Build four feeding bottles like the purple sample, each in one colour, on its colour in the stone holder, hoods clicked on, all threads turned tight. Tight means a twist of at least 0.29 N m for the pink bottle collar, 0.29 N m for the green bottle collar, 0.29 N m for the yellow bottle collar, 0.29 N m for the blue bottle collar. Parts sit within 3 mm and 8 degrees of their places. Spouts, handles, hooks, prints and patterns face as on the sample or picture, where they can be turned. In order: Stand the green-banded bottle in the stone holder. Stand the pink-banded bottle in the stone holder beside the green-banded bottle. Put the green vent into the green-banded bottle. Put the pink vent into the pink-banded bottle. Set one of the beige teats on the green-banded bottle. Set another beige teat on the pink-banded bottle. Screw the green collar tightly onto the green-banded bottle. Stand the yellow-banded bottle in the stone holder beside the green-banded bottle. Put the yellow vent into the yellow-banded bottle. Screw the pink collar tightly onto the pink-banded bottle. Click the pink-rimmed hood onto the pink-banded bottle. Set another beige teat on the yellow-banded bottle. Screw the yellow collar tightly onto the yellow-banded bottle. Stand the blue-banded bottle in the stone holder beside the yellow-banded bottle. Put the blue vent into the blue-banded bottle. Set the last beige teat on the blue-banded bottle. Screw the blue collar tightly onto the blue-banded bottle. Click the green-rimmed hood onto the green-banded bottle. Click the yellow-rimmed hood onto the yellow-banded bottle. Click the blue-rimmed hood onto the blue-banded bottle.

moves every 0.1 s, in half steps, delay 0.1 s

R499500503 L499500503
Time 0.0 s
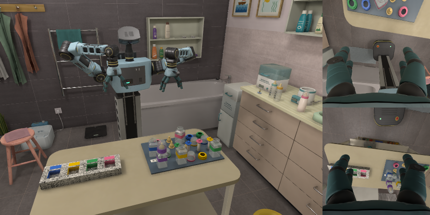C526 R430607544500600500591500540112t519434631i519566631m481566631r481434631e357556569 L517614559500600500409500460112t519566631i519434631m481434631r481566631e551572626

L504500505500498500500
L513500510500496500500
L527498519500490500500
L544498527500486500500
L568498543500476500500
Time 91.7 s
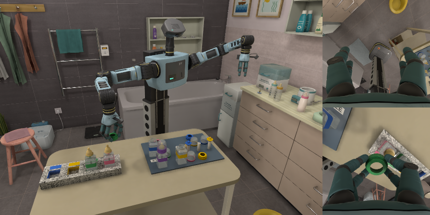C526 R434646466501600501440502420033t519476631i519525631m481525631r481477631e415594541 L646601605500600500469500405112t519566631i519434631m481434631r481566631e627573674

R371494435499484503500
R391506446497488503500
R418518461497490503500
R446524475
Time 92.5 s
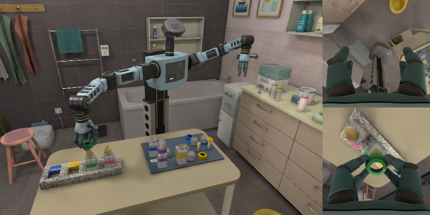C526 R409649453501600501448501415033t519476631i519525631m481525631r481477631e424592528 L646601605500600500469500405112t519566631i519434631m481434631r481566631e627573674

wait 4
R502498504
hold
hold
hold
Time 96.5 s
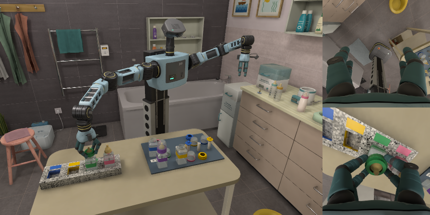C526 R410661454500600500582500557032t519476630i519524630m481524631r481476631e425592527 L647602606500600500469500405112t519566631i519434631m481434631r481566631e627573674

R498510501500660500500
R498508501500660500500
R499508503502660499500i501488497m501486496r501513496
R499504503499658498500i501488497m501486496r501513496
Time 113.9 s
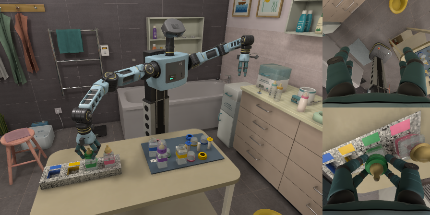C526 R409664453501600500599500486034t519476631i519526631m481524631r481476631e427592526 L646601605500600500469500405112t519566631i519434631m481434631r481566631e627573674

R501498502500568500500t500508498i500486496m500488496r500513496
R501498502500544500500m500488497
hold
Rt499505499i500490498m500493498r500509498
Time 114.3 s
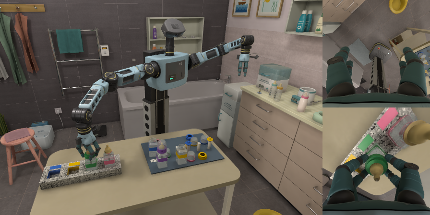C526 R409664453501600500586500449033t519476631i519526631m481524630r481476631e427592526 L646601605500600500469500405112t519566631i519434631m481434631r481566631e627573674

hold
hold
hold
R500498504500512500500
R500498504500526500500
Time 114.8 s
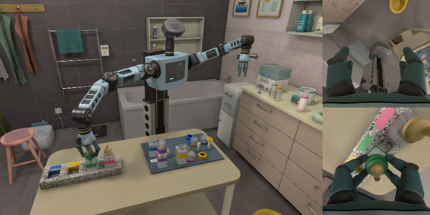C526 R409664453501600500584500445034t519476631i519526631m481524630r481476631e427592526 L646601605500600500469500405112t519566631i519434631m481434631r481566631e627573674

R500498504498550501500
R499498503498568501500
R499498503500584500500
R499498503500590500500t500506499i500488497m500491498r500510498
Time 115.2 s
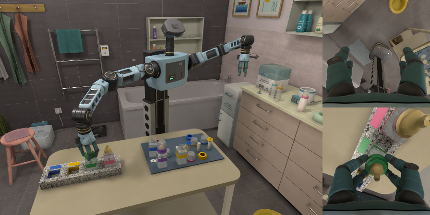C526 R409664453500600500570500429034t519476631i519526631m481524630r481476631e426591526 L646601605500600500469500405112t519566631i519434631m481434631r481566631e627573674

R502500504500584500500t500507498i500487496m500489497r500511497
R502500504500568500500t500508498i500486496m500488497r500513496
R500498504500544500500
R499498503
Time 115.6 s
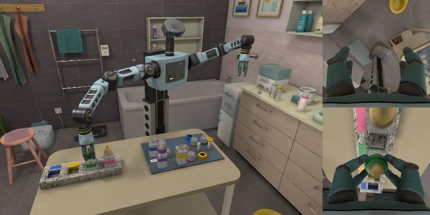C526 R409664453500600500532500405033t519476631i519525631m481524630r481476631e426591526 L646601605500600500469500405112t519566631i519434631m481434631r481566631e627573674

Rt500505499i500491498m500493498r500509498
hold
Ri500490498
hold
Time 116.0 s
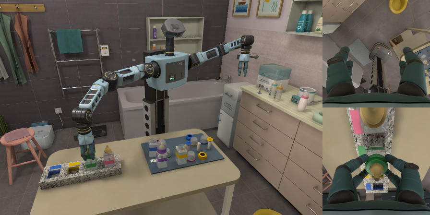C526 R409664453501600500522500403034t519476631i519526631m481524630r481476631e426592526 L646601605500600500469500405112t519566631i519434631m481434631r481566631e627573674

R501498502500498500500t500503499i500495499m500496499r500504499
R501496502500496500500t499500500i500500499m500499500r500501500
R501496502500490500500t500498500i500502500m500502500r500498500
R502494504500480500500t500496500i500504500m500504500r500496500
R502494504500460500500t500492500i500507500m500507500r500492500
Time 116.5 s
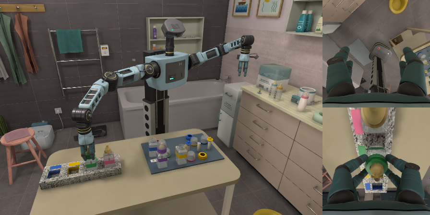C526 R409664453501600500525500403037t519474631i519528631m481526631r481474631e426592526 L646601605500600500469500405112t519566631i519434631m481434631r481566631e627573674

R502494504500434500500t500493500m500507500
R502494504500404500500t500496500i500503500m500504500r500496500
R501496502500378500500
R499498503500362500500
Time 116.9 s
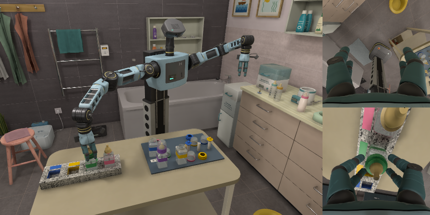C526 R410663454500600501559500419050t519467631i519533631m481532631r481468631e426591526 L646601605500600500469500405112t519566631i519434631m481434631r481566631e627573674

R499498503500352500500
R499498503500348500500
R501498502500346500500
R502498504500346500500
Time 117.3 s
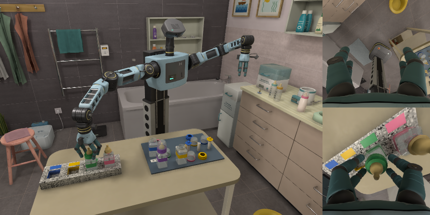C526 R409663453500600501599500486050t519467631i519533631m481532631r481468631e426591526 L646601605500600500469500405112t519566631i519434631m481434631r481566631e627573674

R500498504500348500500
R500498504500348500500
R499498503500348500500
R501498502500350500500
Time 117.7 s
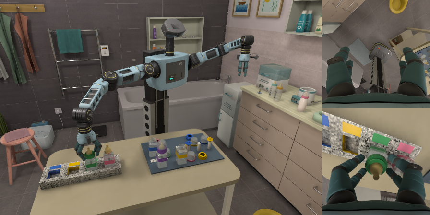C526 R409663454499600501577500563050t519467631i519533631m481532631r481468631e426591526 L646601605500600500469500405112t519566631i519434631m481434631r481566631e627573674

R501498502499356498500
R501498502499372498500
R499498503499396498500
R499498503498426501500
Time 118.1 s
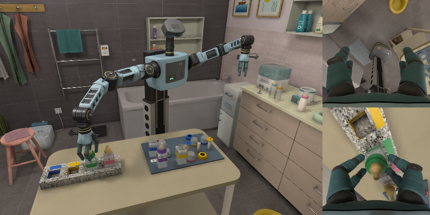C526 R410663453500600500512500599049t519467631i519533631m481532631r481468631e426591526 L646601605500600500469500405112t519566631i519434631m481434631r481566631e627573674

R500498504498456501500
hold
hold
hold
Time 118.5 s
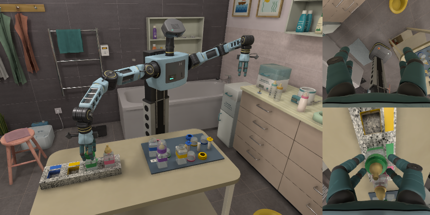C526 R409663454500600500487500599049t519467631i519533631m481532631r481468631e426590527 L646601605500600500469500405112t519566631i519434631m481434631r481566631e627573674

hold
R501500502500504500500t500505500i500495500m500495500r500505500
R501502502500508500500
R501502502500514500500t500505500i500495500r500505500
R499500503500520500500t500505500i500495500m500496500r500505500
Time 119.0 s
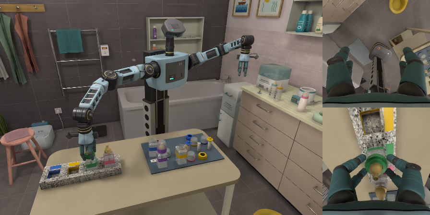C526 R410663453500600500489500599042t519472631i519529631m481528631r481471631e426590527 L646601605500600500469500405112t519566631i519434631m481434631r481566631e627573674

R499498503500538500500t500505500i500495500m500496500r500505500
R499498503500558500500t500505500i500495500m500496500r500505500
R499498503500580500500t500499500i500499500m500501500r500502500
R500498504500594500500t500503499i500495499m500495499r500505499
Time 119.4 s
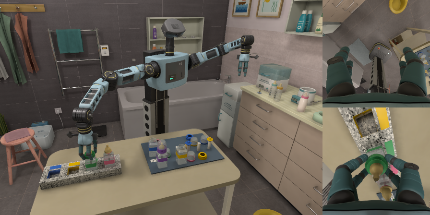C526 R409664453500600500510500599035t519475631i519526631m481527631r481475631e426591526 L646601605500600500469500405112t519566631i519434631m481434631r481566631e627573674

R500498504500588500500t500507498i500490497m500489497r500510497
R502498504500574500500t500510497i500486496m500485496r500513496
R501498502500548500500r500513496
Rm500487497
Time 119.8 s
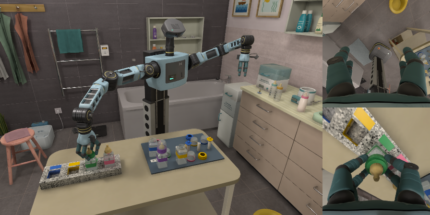C526 R409664453500600500553500585033t519476631i519525631m481525631r481477631e426591526 L646601605500600500469500405112t519566631i519434631m481434631r481566631e627573674

hold
hold
hold
hold
R500498504500512500500
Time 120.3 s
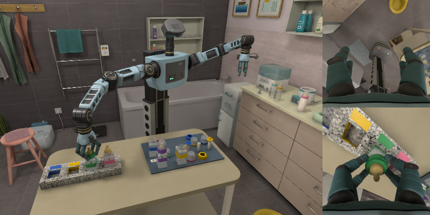C526 R409664453500600500559500581032t519476630i519525631m481525631r481477631e426591526 L646601605500600500469500405112t519566631i519434631m481434631r481566631e627573674

R500498504500528500500
R500498504500550500500
R499498503498570501500
R501498502498584501500
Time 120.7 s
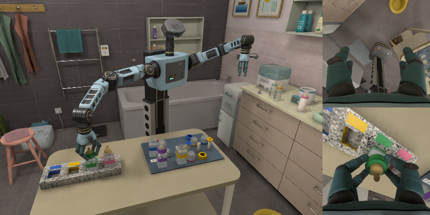C526 R409664453500600500571500570032t519476630i519525631m481525631r481477631e426591526 L646601605500600500469500405112t519566631i519434631m481434631r481566631e627573674

R501498502500592500500
R501498502500584500500
R499498503500568500500
R500498504500546500500
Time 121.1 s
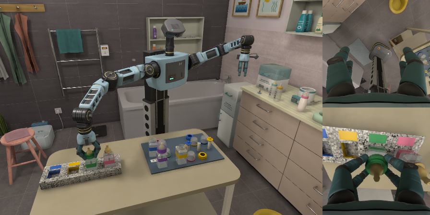C526 R409664453500600500595500531032t519476630i519524631m481525631r481478631e426591526 L646601605500600500469500405112t519566631i519434631m481434631r481566631e627573674

hold
hold
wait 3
Rt500504500i500495499m500493499r500505499
R501496502t499500500i500499500m500501500r500501500
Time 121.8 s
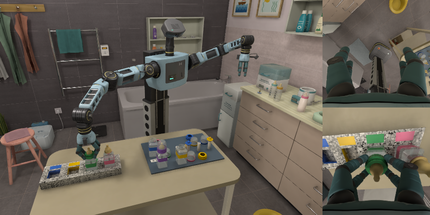C526 R409664453500600500598500520031t519476630i519523631m481525631r481478631e426591526 L646601605500600500469500405112t519566631i519434631m481434631r481566631e627573674

R501492502t500498500i500502500m500502500r500498500
R501488502t500496500i500504500m500504500r500496500
R499482503t500493500i500508500m500506500r500490500
R500472504t500492500i500509500r500489500
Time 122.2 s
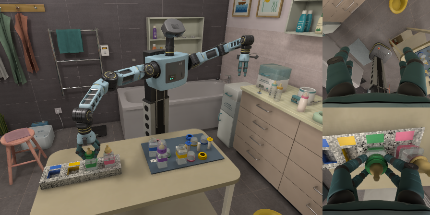C526 R409663453500600501598500519037t519473631i519526631m481528631r481475631e426591526 L646601605500600500469500405112t519566631i519434631m481434631r481566631e627573674

R502458504t500496500i500508500r500490500
R504446505i500503500r500497500
R513430505
R530416509500500500500i500499500r500502500
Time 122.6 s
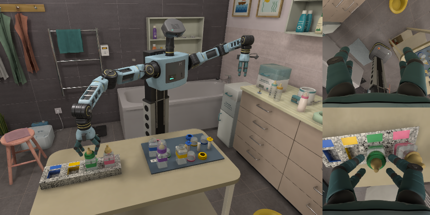C526 R410657454500600500599500517050t519467631i519533631m481532631r481466631e426589527 L646601605500600500469500405112t519566631i519434631m481434631r481566631e627573674

R563414515500498500500
R596422522
R629444528500496500500e487454527
R650466532
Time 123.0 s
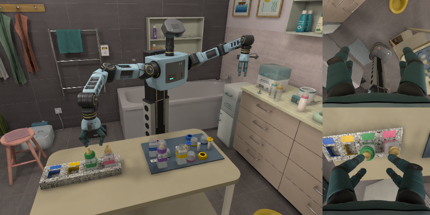C526 R420644455499600500598501517049t519468631i519533631m481532631r481467631e423580530 L646601605500600500469500405112t519566631i519434631m481434631r481566631e627573674

R664486533
R667498536501496497500
R669506535
R670510537501496497500
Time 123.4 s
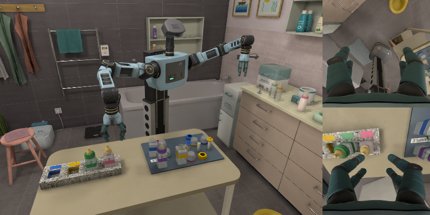C526 R445642460499600500598501519049t519468631i519533631m481532631r481467631e423576532 L647601605500600500469500405112t519566631i519434631m481434631r481566631e627573674

R671510534501496497500
R671510534499496498500
R670508533498496496500e555638444
R668508533498496496500e576640444
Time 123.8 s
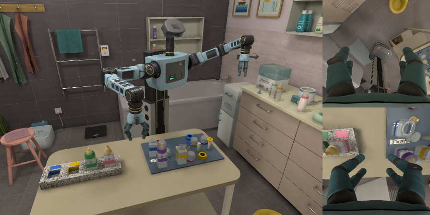C526 R472644465499600501598501521049t519468631i519533631m481532631r481468631e426585527 L647601605500600500469500405112t519566631i519434631m481434631r481566631e627573674

R668506533
R670506533499496498500
R671506534e622566449
R671506534499496498500e621536453
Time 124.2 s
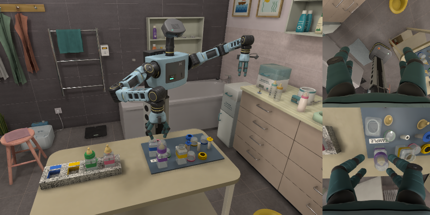C526 R498645469500600501597500523049t519468631i519533631m481532631r481468631e439606518 L647601605500600500469500405112t519566631i519434631m481434631r481566631e627573674

R669508535499496498500e624522461
R666512534499494498500e625508467
R657520532e624506476
R642528529
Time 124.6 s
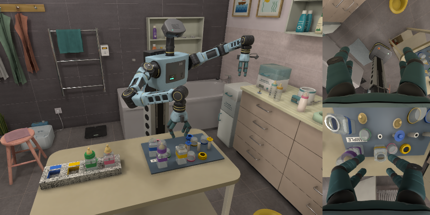C526 R525647474500600501597500525049t519468631i519533631m481532631r481468631e458611511 L647601605500600500469500405112t519566631i519434631m481434631r481566631e626573674

R617540525499498498500
R588548519499498498500
R555548512
R529544507
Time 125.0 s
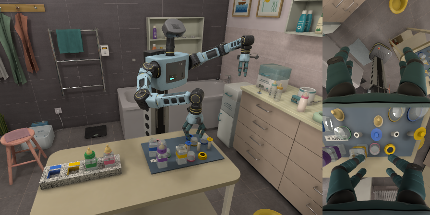C526 R544653478499600501596500526049t519468631i519533631m481532631r481468631e475613510 L647602606500600500469500405112t519566631i519434631m481434631r481566631e626573675

hold
R501516502
hold
hold
